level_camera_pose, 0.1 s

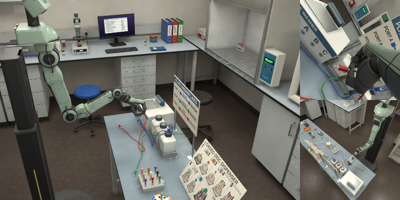R -56 1020 1712, 29 93 -23, 86 -15 49, 0, tips 21 47 128, 25 65 130, 8 54 76, -13 52 67. Base. Camera 1208, 0 46 89, 100 -1 0
R486755678529593477586485549000t500500500i500500500m500500500r500500500 B500500500

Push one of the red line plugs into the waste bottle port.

R496748671542583463582483555000t504514492i503487493
